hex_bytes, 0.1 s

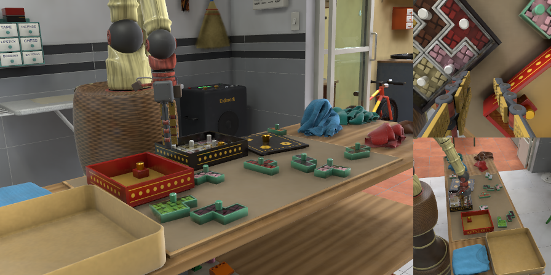R -125 298 1197, 1 100 2, -3 2 -100, 35. Base. Camera 398, -1 24 97, 100 4 0

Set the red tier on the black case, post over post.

7258ED8017FC7FE7B7BB6800800800
